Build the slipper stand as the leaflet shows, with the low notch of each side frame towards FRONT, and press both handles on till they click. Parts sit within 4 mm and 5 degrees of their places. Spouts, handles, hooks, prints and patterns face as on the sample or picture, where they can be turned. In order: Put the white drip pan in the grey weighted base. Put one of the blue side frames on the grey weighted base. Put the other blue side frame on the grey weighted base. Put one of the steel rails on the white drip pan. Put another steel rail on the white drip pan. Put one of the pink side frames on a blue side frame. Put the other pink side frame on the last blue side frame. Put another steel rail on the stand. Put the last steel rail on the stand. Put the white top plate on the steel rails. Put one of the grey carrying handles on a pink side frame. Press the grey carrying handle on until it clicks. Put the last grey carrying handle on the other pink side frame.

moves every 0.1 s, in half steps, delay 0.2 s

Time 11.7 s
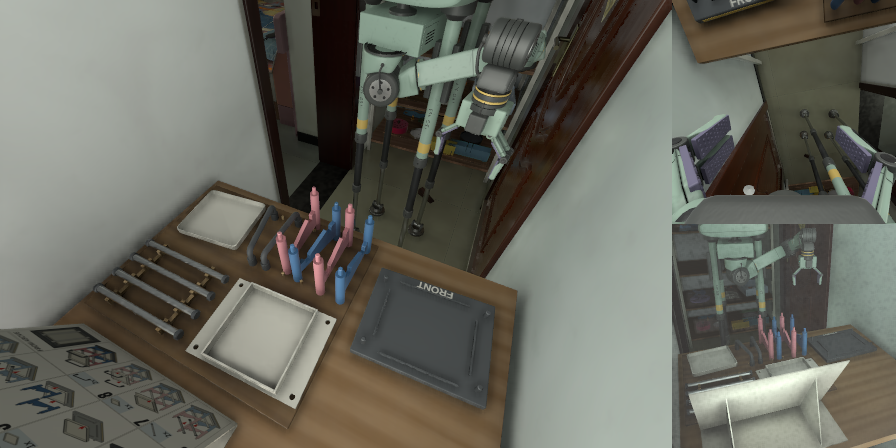C549 R572611390500600500420500559120e615580464

hold
R500494500
R500480500e500482500
R500464500e500464500
R500454500e500454500
R500454500e500456500
R500460500e500460500
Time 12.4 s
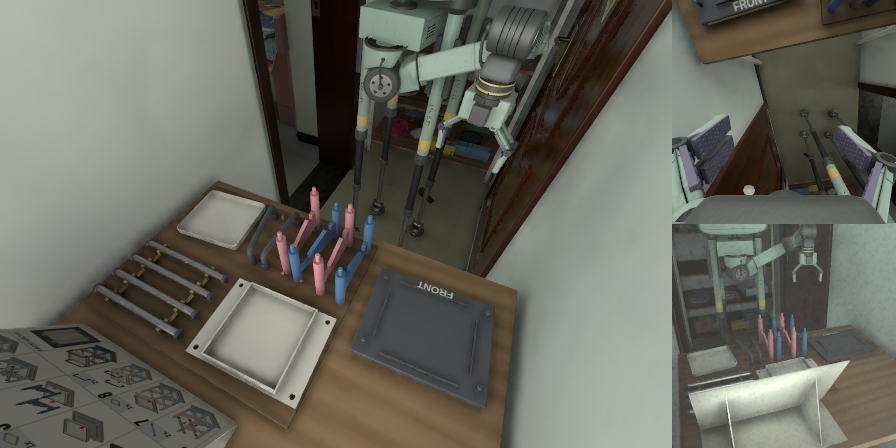C549 R572605390500600500420500559120e615576464

R500474500e502468501
hold
hold
hold
hold
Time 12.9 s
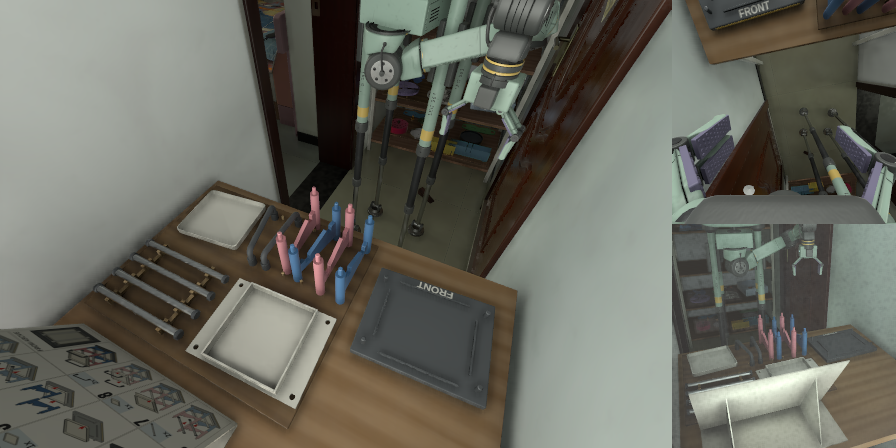C549 R572599390500600500420500559120e615567464

hold
B502499502
B511497510
B524493522
B538489534
B548486543
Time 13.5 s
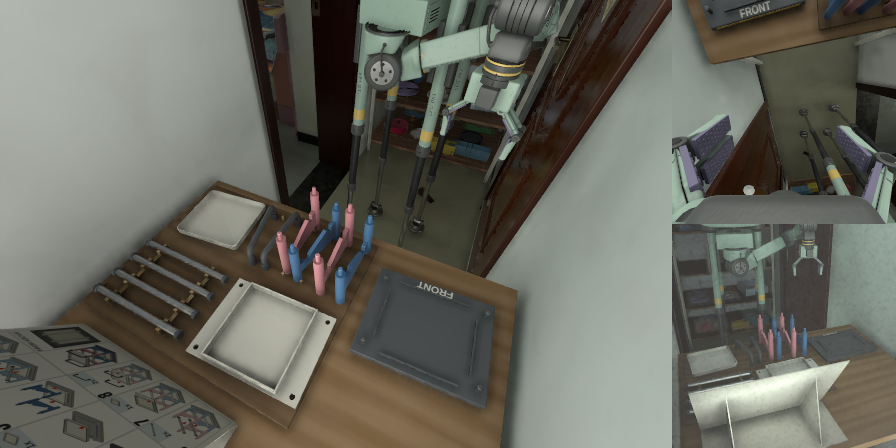C549 R572598390500600500419500558120e614567464

B555485550
B558485553
B557485552
B550486545
B540489537
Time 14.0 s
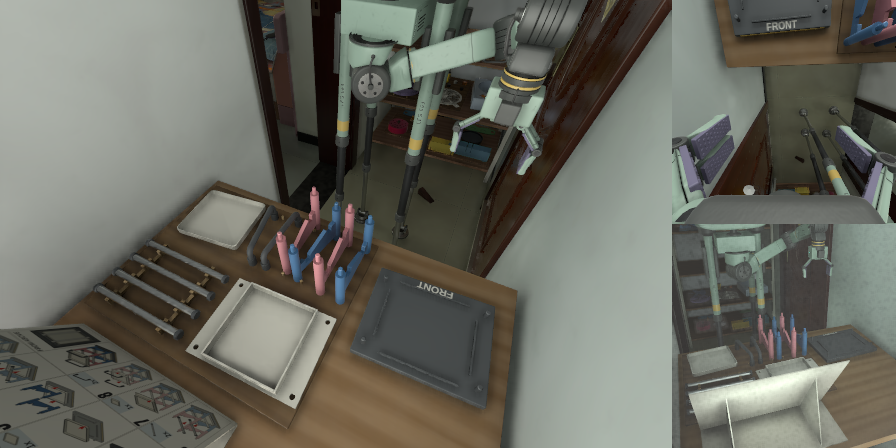C549 R576598375500600500410500544120e605567455

B528492526
B514496514
hold
hold
hold
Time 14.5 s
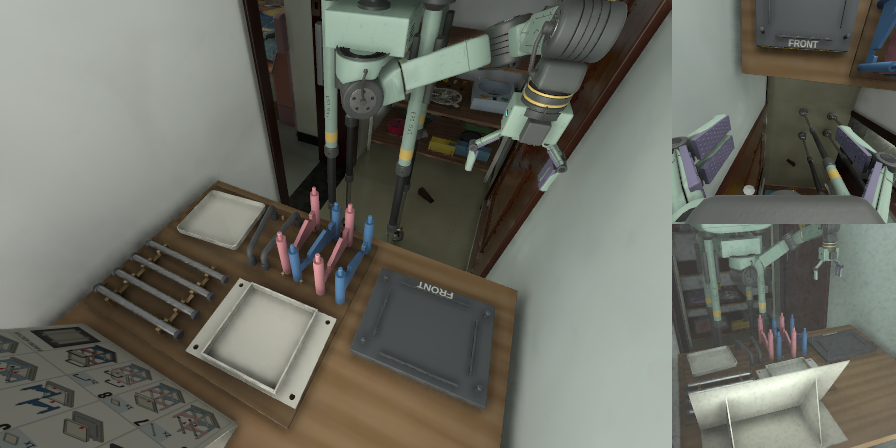C549 R580599364500600500406500533120e600567447

hold
hold
hold
R500490500500500500460
R495482502500500500460
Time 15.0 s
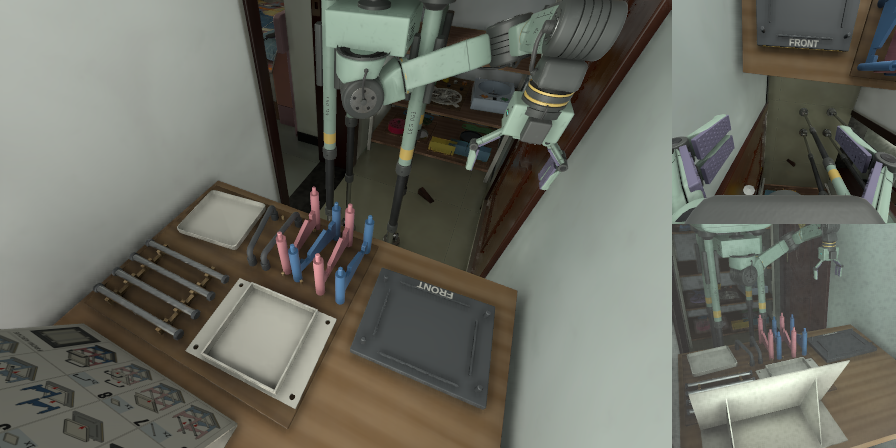C549 R580598364500600500406500533120e600567448

R476484508500504500460
R455492513500508500460
R429502521500514500460e497492501
R409510526500520500460e496492498
R400514530500522500460e497496492
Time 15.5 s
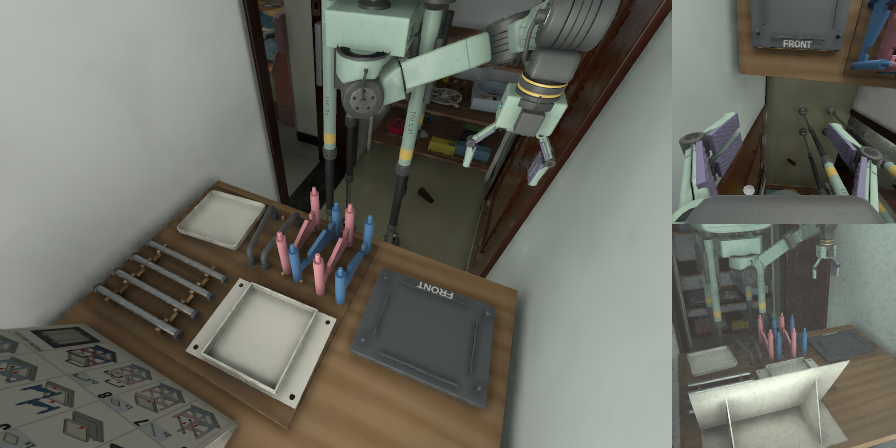C549 R573595366500600500407500537097e599565447

R394518532500526500460e498498486
R394522532502530501460e498498477
R393522531501530503460e496498467
R395522530501532503465e494496459
R395524530501534503500e491494451
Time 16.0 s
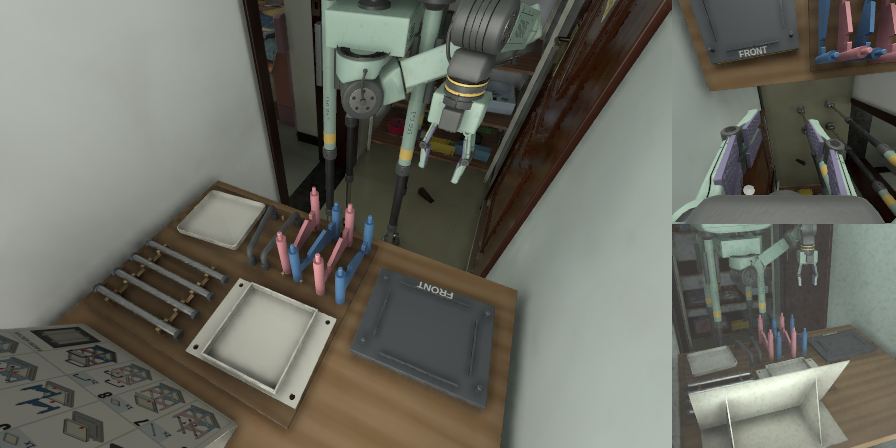C549 R546600374501600500418501558051e598564443

R395526530502536501500e487490440
R395524530502536501500e481488430
R395524530501538503500e474486427
R398526530501538503500e470502407
R397526531501538503500e460514388
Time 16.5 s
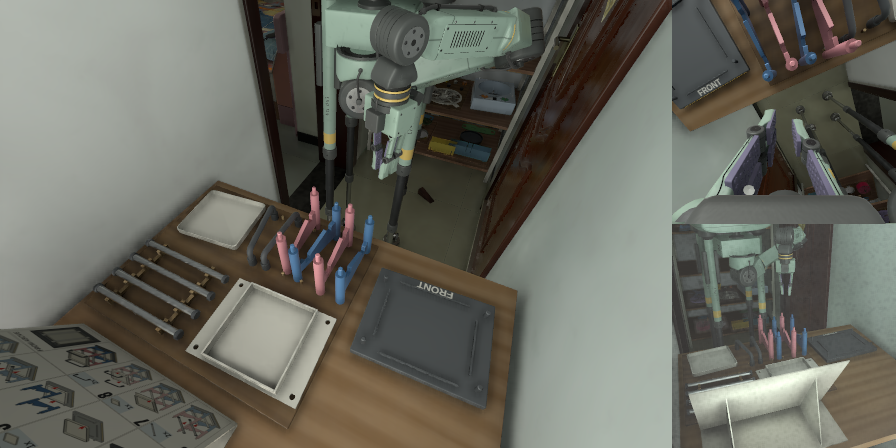C549 R518607383501600500441501581020e593560426

R396528529501538503500e447508386
R395528530499538502500e431514378
R395528530499538502500e419514381
R398530530501536503500e404526383
R395530530501536503500e390518394
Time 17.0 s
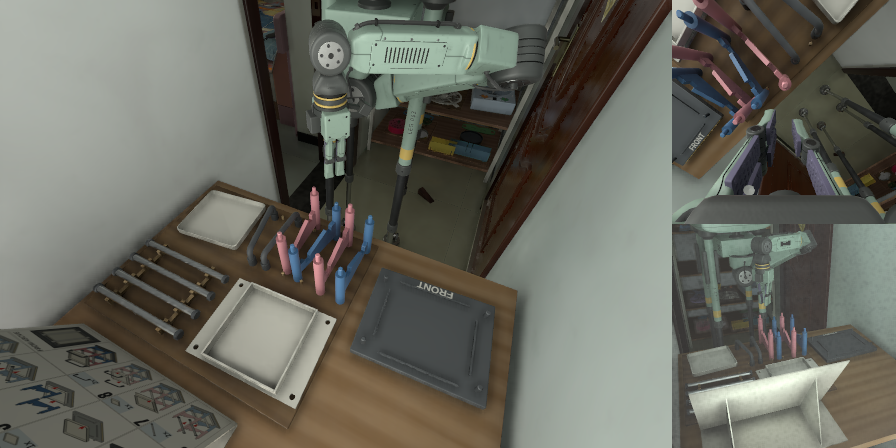C549 R491614391501600500472501596020e578562396

R396530529502534501500e385506411
R398532530499534502500e376522418
R398536530499532502500e375528428
R401538529501528503500
R401540529501526503500
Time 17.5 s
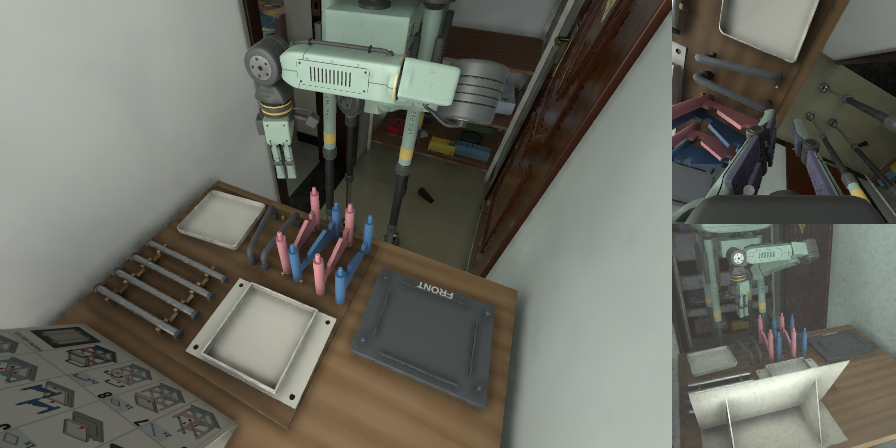C549 R463622399501600500505500600020e546567371

R403542530499524502500
R405550529499522502500e384510482
R409556526499520502500e392518488
R426560519499514502500e414526493
R444562514501510503500e437528496
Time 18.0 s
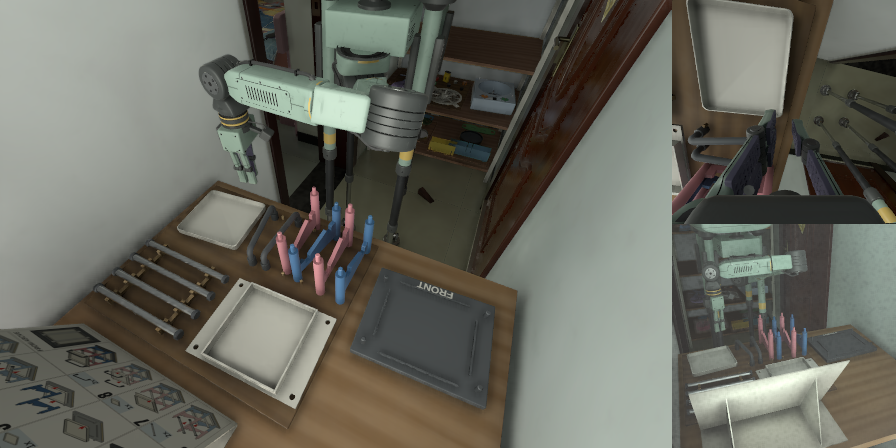C549 R440633406501600500525500597020e520569364

R467552508
R487536503
R498518499499500502500
hold
hold
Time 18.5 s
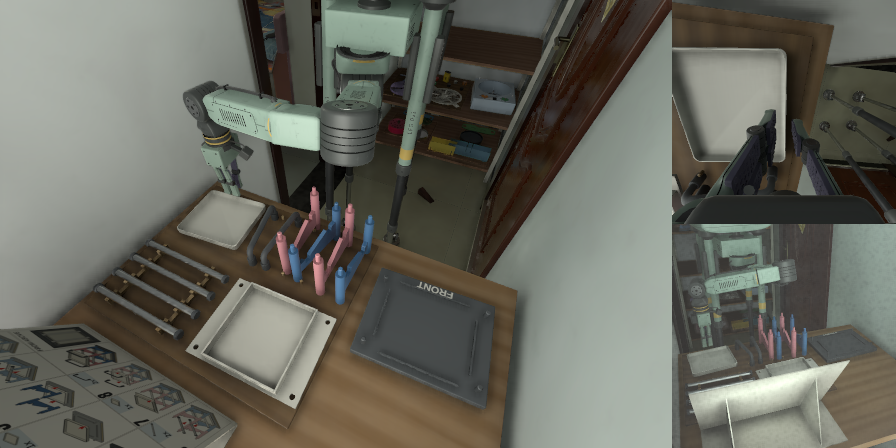C549 R427648409500600500533500594020e504576363

hold
hold
R499508502
R499516502
R499528502
R499536502
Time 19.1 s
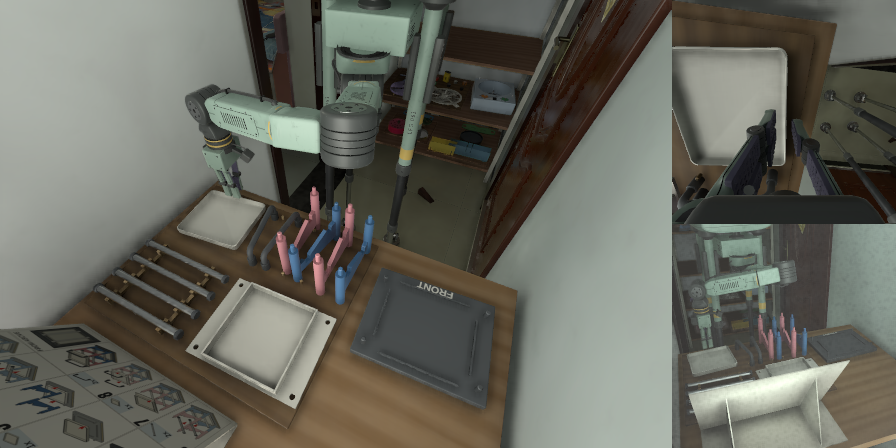C549 R427649410500600500533500594020e504577363

R499532502
R500520500
R500508500
hold
hold
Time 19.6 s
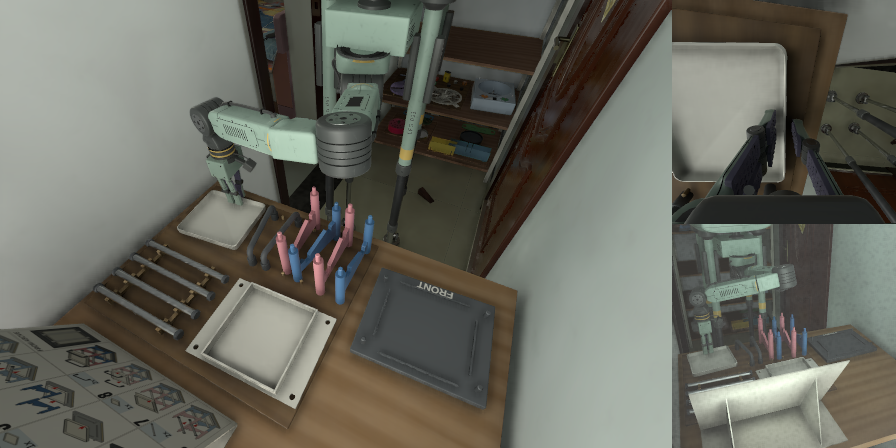C549 R427656410500600500533500594020e503580362

R500500500500500500480
hold
hold
hold
hold
hold
